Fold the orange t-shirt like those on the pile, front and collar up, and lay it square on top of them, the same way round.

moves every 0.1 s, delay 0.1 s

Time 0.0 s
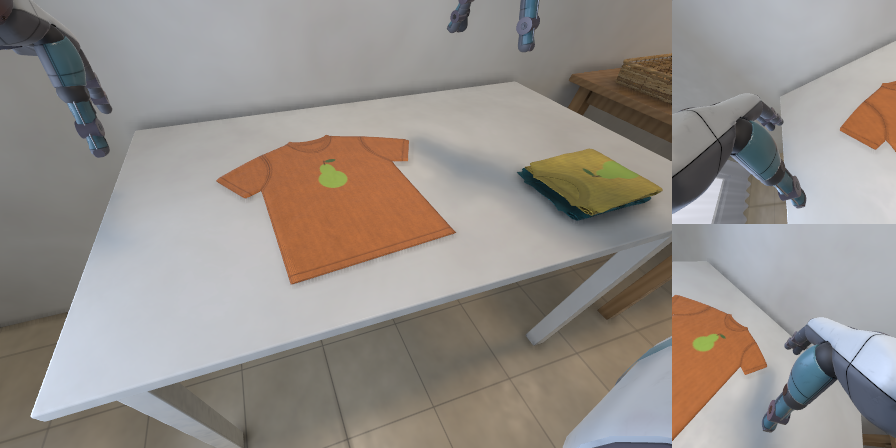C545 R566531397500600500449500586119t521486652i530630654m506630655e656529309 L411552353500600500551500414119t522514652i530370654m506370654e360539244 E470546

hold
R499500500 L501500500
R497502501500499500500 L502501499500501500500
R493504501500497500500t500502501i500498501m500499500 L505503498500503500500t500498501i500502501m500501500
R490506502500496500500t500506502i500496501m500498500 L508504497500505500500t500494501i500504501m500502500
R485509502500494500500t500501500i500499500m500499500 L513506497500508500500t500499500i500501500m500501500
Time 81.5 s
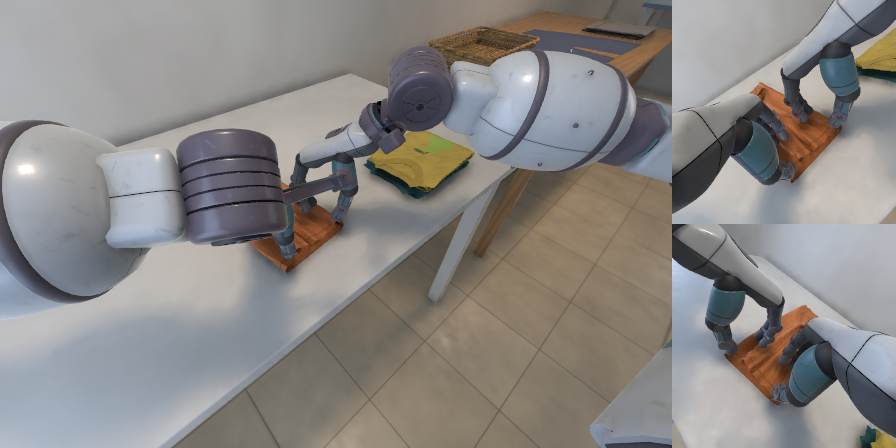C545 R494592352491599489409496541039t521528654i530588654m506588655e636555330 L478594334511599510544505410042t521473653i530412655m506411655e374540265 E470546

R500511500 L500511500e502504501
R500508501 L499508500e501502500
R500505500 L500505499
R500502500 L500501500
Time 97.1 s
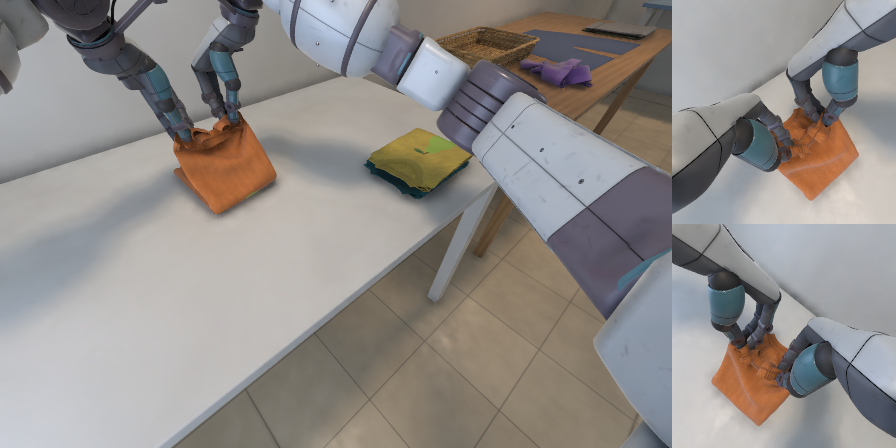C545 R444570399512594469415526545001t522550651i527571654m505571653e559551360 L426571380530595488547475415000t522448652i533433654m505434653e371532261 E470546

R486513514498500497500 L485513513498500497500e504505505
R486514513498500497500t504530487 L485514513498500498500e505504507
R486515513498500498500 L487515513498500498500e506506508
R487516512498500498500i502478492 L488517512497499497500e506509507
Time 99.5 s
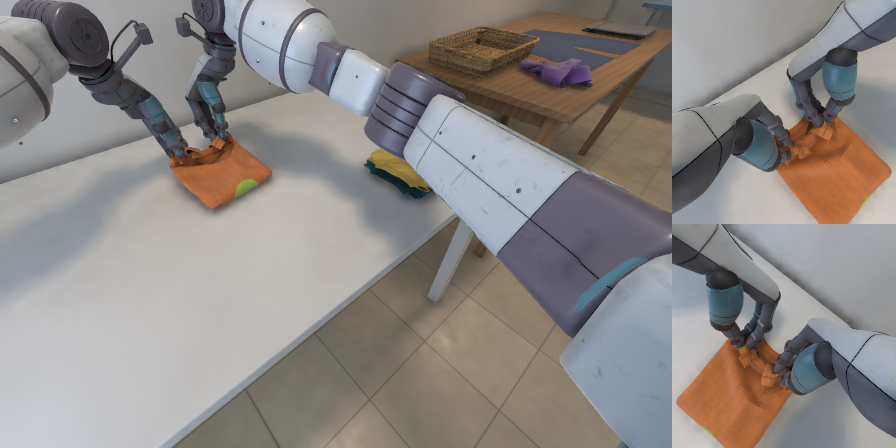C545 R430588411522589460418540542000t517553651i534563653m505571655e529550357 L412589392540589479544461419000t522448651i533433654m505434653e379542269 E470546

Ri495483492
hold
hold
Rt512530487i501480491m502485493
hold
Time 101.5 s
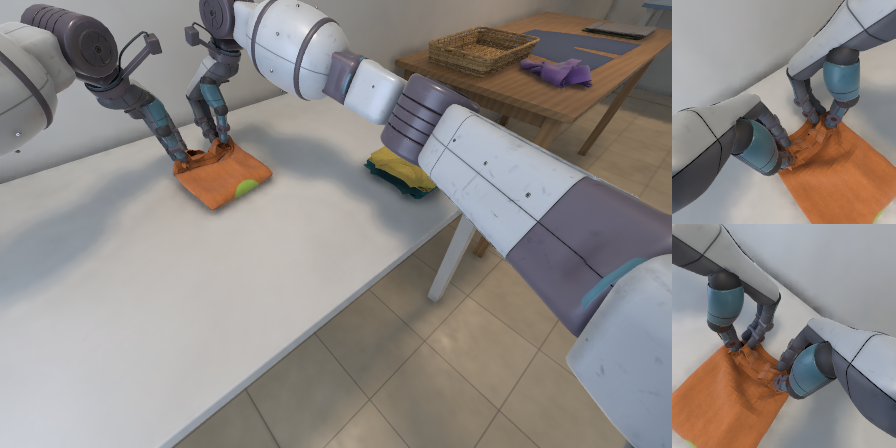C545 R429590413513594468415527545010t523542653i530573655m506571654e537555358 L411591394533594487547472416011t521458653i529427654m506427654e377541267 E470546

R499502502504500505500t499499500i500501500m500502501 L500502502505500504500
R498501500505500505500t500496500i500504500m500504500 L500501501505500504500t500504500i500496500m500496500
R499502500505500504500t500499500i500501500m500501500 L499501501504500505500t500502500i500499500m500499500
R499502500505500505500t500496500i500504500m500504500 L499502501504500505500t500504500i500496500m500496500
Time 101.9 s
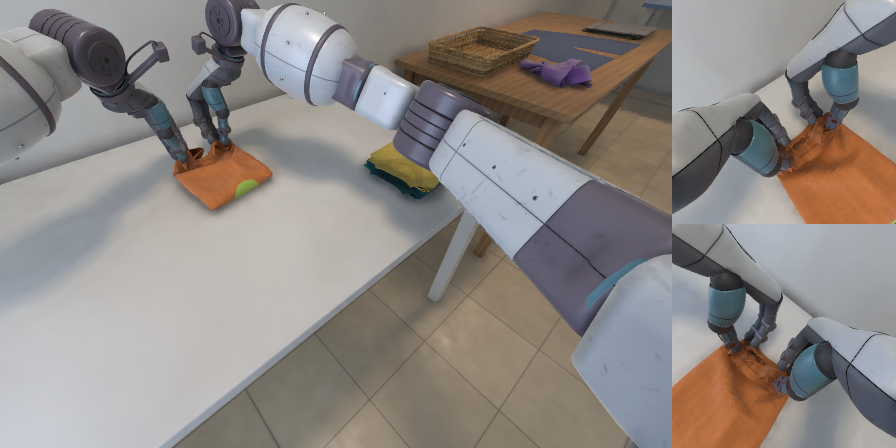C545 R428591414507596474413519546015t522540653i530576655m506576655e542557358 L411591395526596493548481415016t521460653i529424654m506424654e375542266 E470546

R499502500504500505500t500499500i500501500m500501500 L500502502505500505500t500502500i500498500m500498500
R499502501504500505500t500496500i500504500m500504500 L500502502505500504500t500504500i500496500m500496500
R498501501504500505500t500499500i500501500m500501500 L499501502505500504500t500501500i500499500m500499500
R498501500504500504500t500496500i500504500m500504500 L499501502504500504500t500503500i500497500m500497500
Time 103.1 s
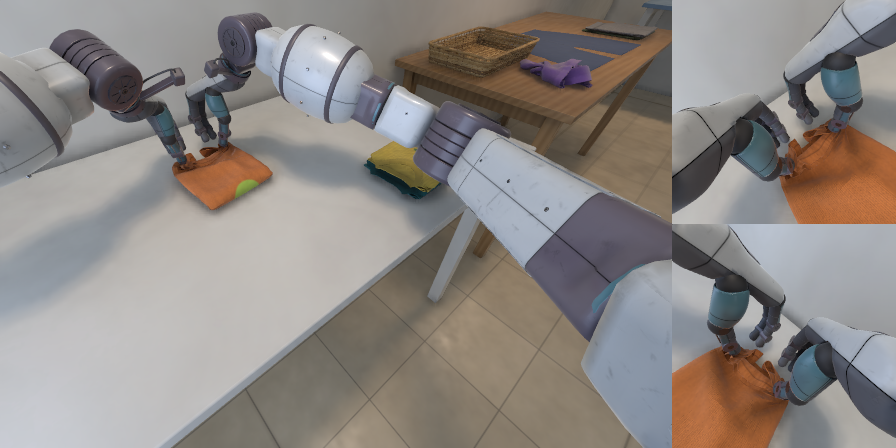C545 R425592416490599491412496547029t521533653i530583655m506583655e551565358 L408593399509599509550503413029t521467653i530417654m506417654e373543263 E470546

R496501503502500502500 L496501504503500503500e499497499
R495501503502500502500 L496501504502500502500
R496502504 L496501504
R496501504501500501500 L496500504501500501500
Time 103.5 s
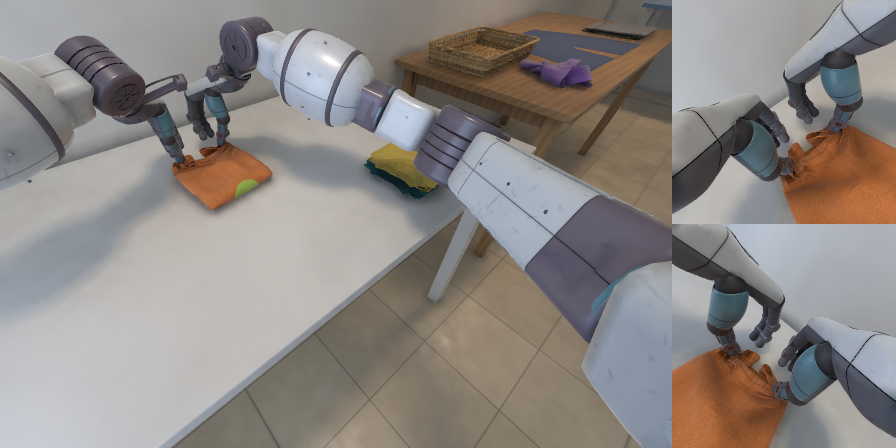C545 R423592418487599494412491547030t521533653i530583655m506583655e551566357 L406593400506599513549508413029t521467653i530417654m506417654e373542263 E470546

R496501504501500501500 L496501504502500501500
R496501504501500501500 L495501504502500501500
R496501505501500501500 L495501504501500501500
R496501505501500501500 L496501504501500501500
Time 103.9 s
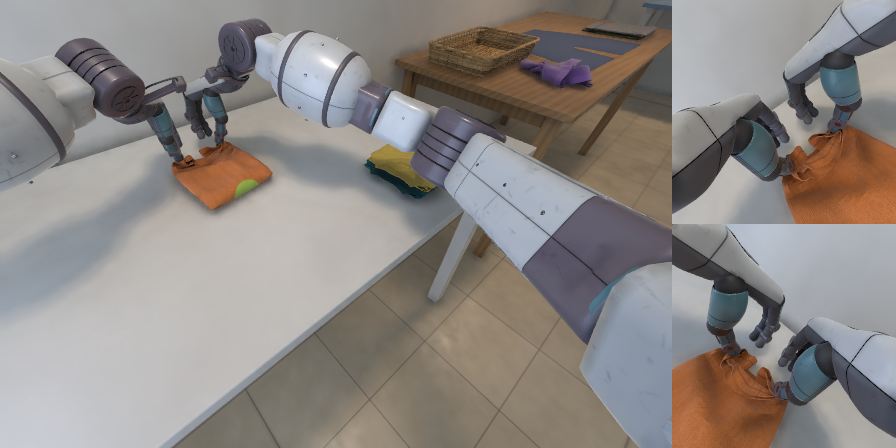C545 R421592420485599495412489547030t521533653i530583655m506583655e550566357 L404593402504599515549511414029t521467653i530417654m506417654e373543263 E470546

R496501504502500501500 L496501504501500501500
R496500504 L496500504
R495499504 L496499505
R495498505500500501500 L495498505
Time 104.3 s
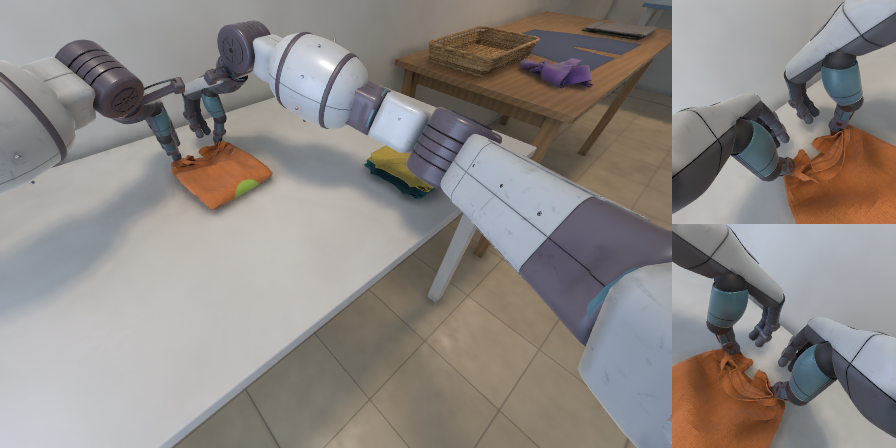C545 R420593422484599497413487547030t521533653i530583655m506583655e548566357 L402594404503599516549512414029t521467653i530417654m506417654e373543263 E470546

R495498505e494495501 L495498505
R496498505 L496497504
R496496504 L497497504
R498495503 L497496503
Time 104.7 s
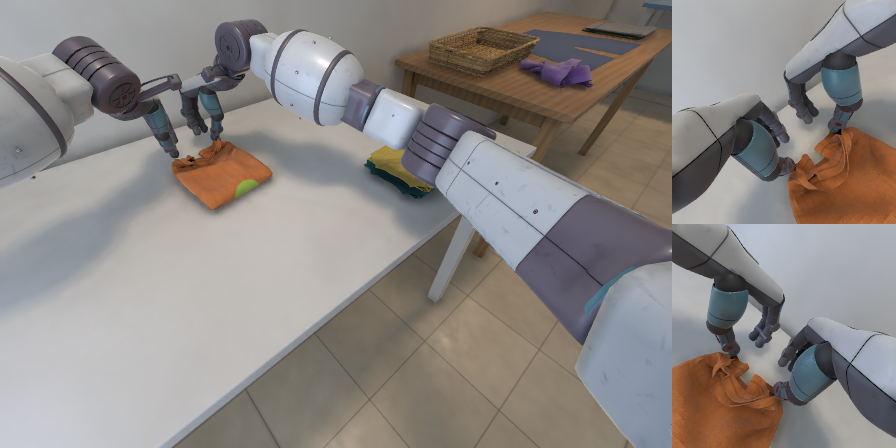C545 R417592424483599497413486547030t521533653i530583655m506583655e545565357 L400593406503599516549512414029t521467653i530417654m506417654e374543264 E470546

R498493501 L498494502
R499492500 L499491501
R499489500 L500489500500500501500
R499486501 L500487500
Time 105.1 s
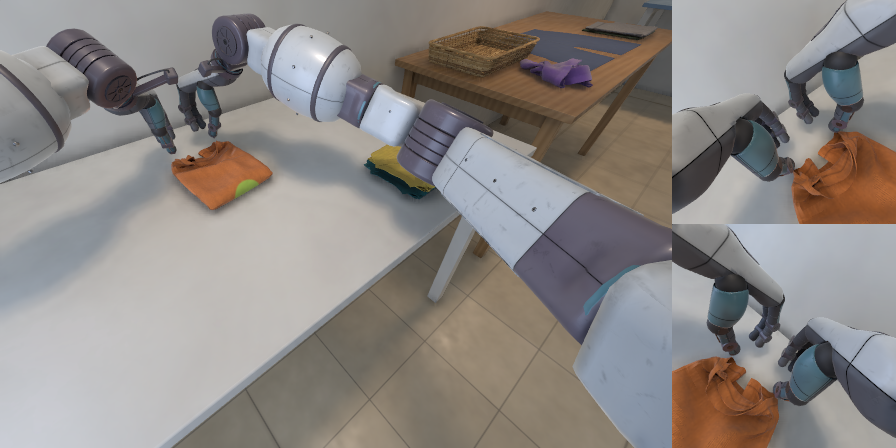C545 R417590424483599497413486547030t521533653i530583655m506583655e544563357 L399591407503599516549512414029t521467653i530417654m506417654e375542265 E470546

R499485501 L500485501e501490502
R500486500 L499486501e500490500
R500489500 L500488500e500492500
R500492500 L500492499
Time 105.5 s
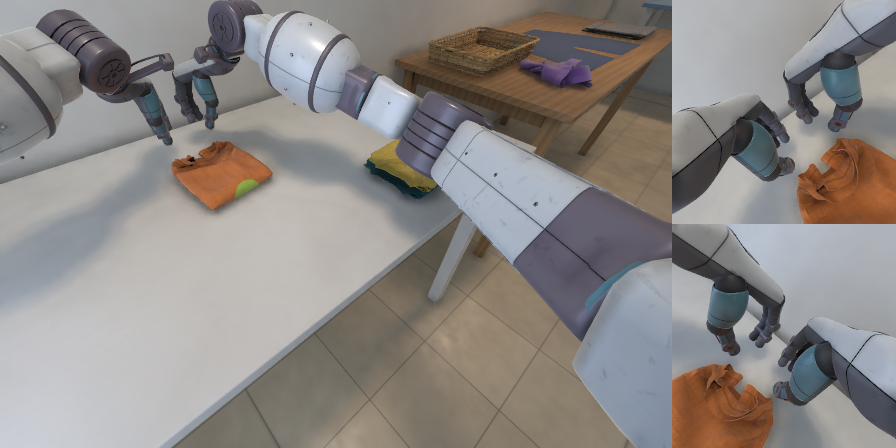C545 R416584425483599497413486547030t521533653i530583655m506583655e543561358 L399585407502599516549513414029t521467653i530417654m506417654e375538265 E470546

R500495500 L500495500
R500498500
L500499501
hold
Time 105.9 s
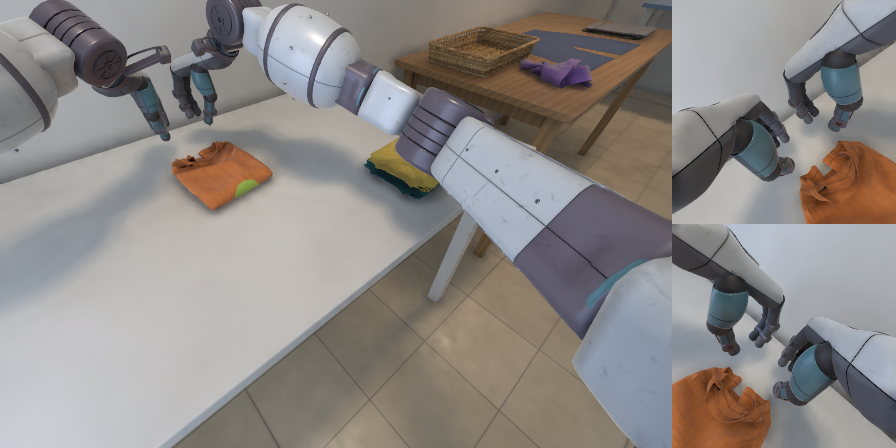C545 R416581425483599497413486547030t521533653i530583655m506583655e543560358 L399582407502599516549513414029t521467653i530417654m506417654e375537265 E470546

hold
R502500499
R506500498i500501500m500501500
R512500496
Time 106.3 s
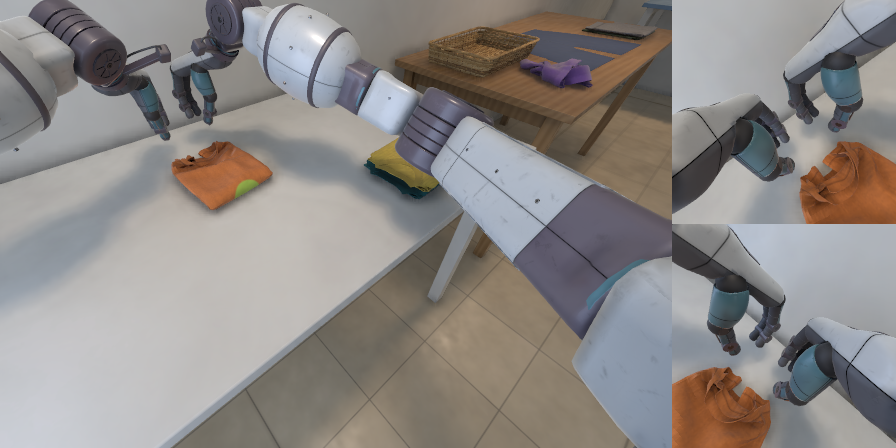C545 R417581425483599497413486547030t521533653i530583655m506583655e543560358 L399582407502599516549513414029t521467653i530417654m506417654e375537265 E470546

R517500493t500499500i500501500m500501500
R523500490499501501500i500501500m500501500
R527500487t500499500e534505500
R530500485t500499500i500501500m500501500e537504499
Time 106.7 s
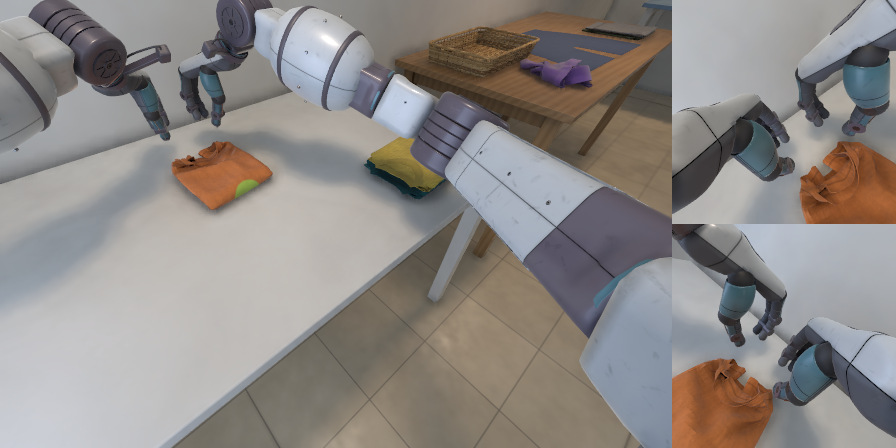C545 R423581422483598498413486547031t521532653i530584655m506584655e551562358 L399582407502599516549513414029t521467653i530417654m506417654e375537265 E470546

R530500483498500501500t500499500e537505498 L500500499
R530500482t500498500i500501500m500501500 L501500499
R530500482498501501500 L502500498
R530500482i500502500m500502500 L506499497501500500500
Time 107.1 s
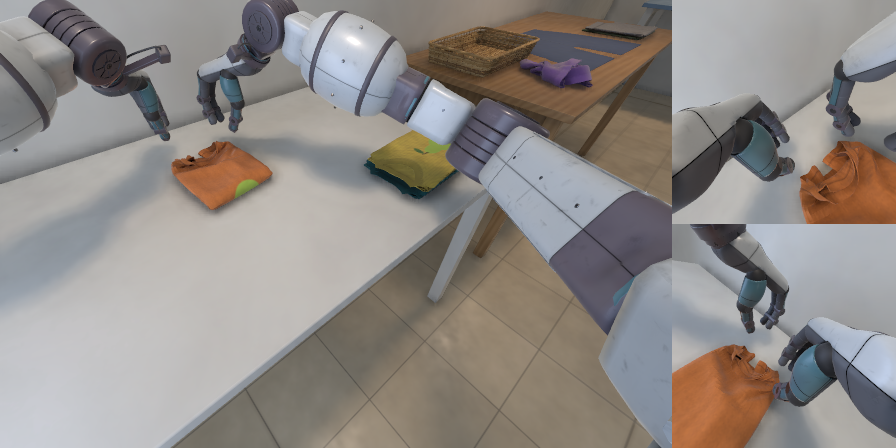C545 R434581416481598497414485548033t521531653i530585655m506585655e567564358 L399582407502599516549513414029t521467653i530417654m506417654e375537265 E470546

R529500481499501501500m500501500 L508499495502500501500
R528501480498501501500t501498500i500502500m500502500 L511499494502500502500
R527503479498501501500m500501500 L513500493502500502500
R526505478498501501500t500498500i500502500m500502500e535502490 L515500492502500502500
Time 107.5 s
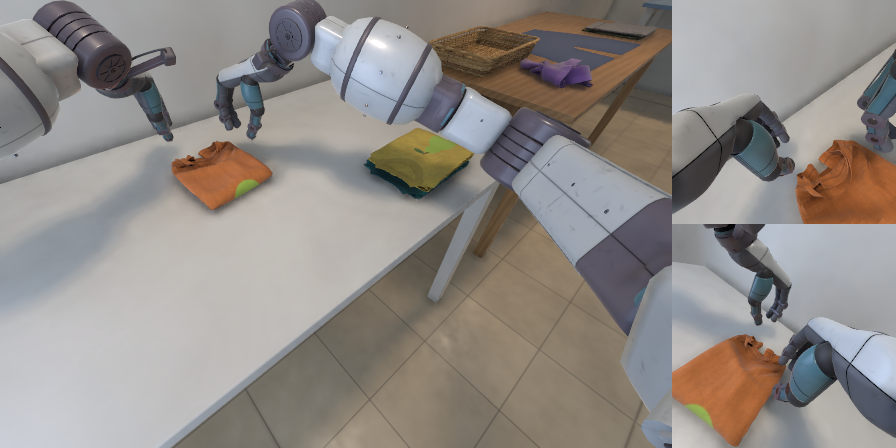C545 R447581407479598496415484550037t521530653i530587655m506587655e582566355 L402582405501598518549515414029t521467653i530417654m506417654e374537264 E470546

R525506477498501501500i500501500m500501500e534500490 L516500492502500502500
R524507476498501501500t500498500i500501500m500502500e532500489 L517499492
R522508477499501501500m500501500 L517501493501500501500
R518507480499501501500i500501500m500501500 L518503494501500501500
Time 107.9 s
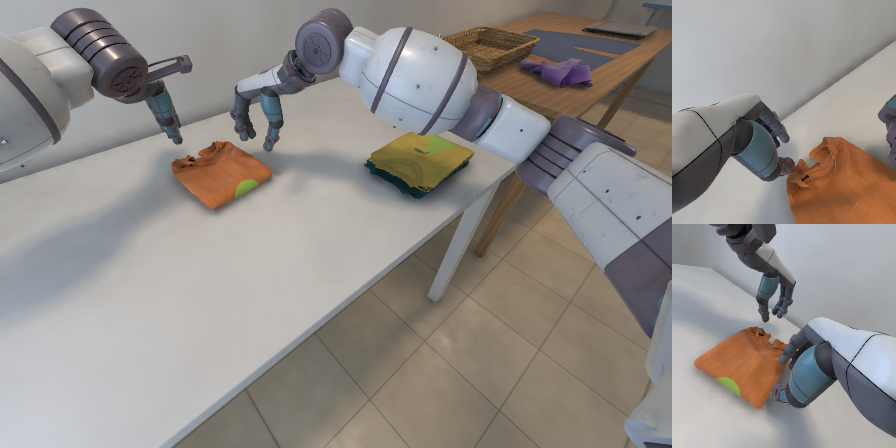C545 R458583398478597495416483552040t521528653i530588655m506589655e596567351 L409582402498598521548519415029t521467653i530417654m506417654e373538263 E470546

R513505484 L520506495e503500504
R508504489 L521508497e504500505
R505502494499500500500 L520509498e505502506
R502501498 L517511498
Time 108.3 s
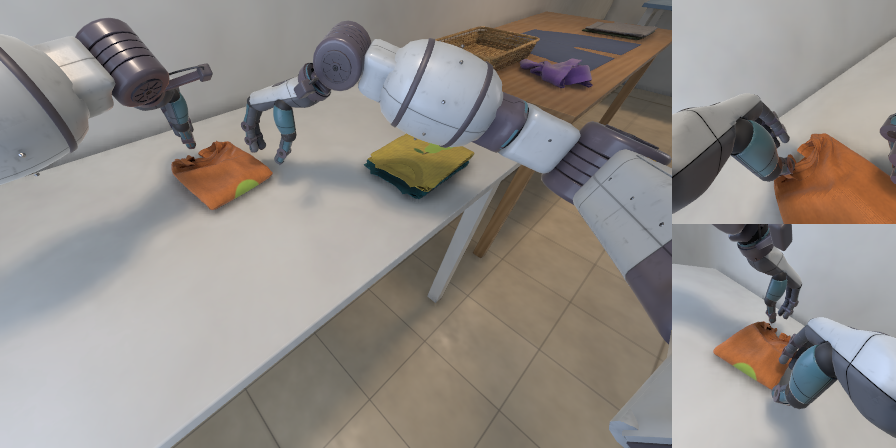C545 R464586391476597495417483553042t521527653i530589655m506590655e604568347 L417583400497597522548521415029t521467653i530417654m506417654e374538264 E470546

L513511499
R500501500 L509512499
L505513500
L503514500
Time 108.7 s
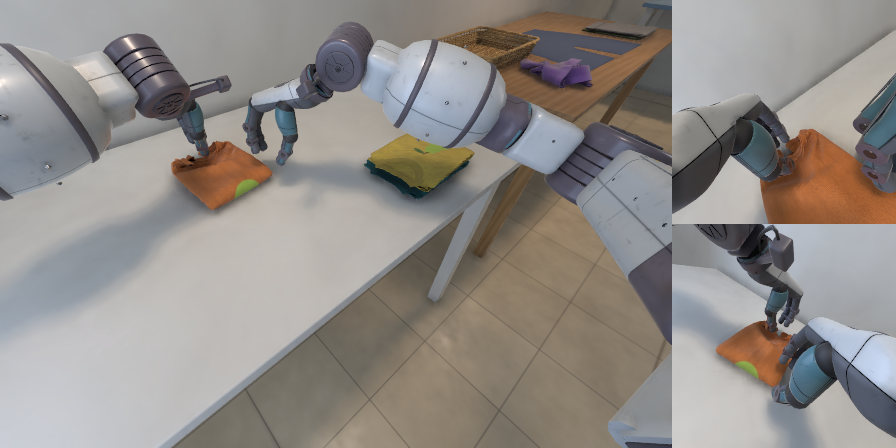C545 R465586390476597494417483553042t521527653i530589655m506590655e605567347 L422587400497598522548520415029t521467653i530417654m506417654e376540266 E470546

L503514500
L502511500
L501509501e501501501
L499506502
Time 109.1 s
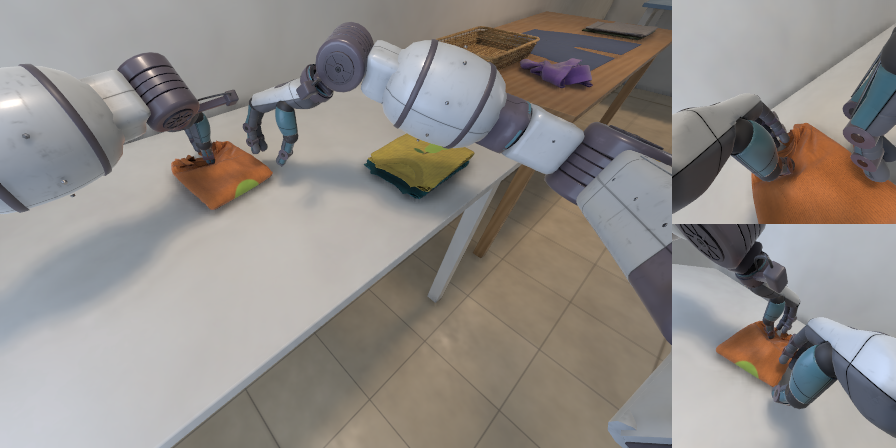C545 R465586390476597494417483553042t521527653i530589655m506590655e605567347 L424593400497598522548520415029t521467653i530417654m506417654e376544266 E470546

L497504504
L494503506
L492502508
L492501508
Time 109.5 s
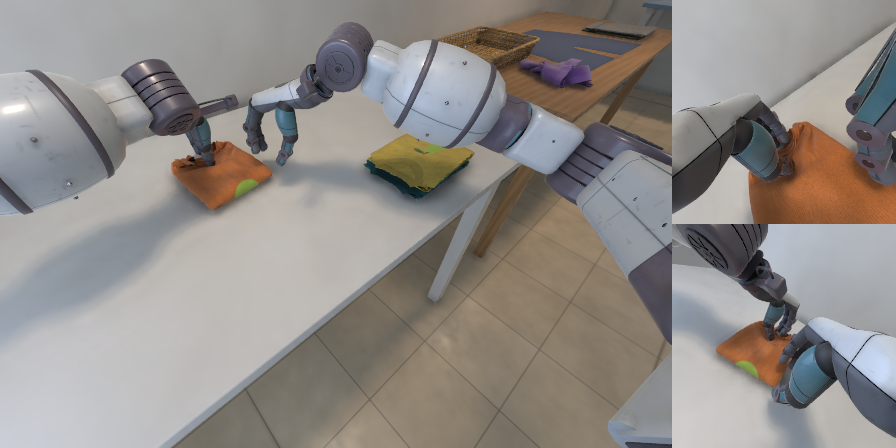C545 R465586390476597494417483553042t521527653i530589655m506590655e605567347 L423595401497598522548520415029t521467653i530417654m506417654e377544267 E470546

L492501508
L493501507
L492501507
L492500507
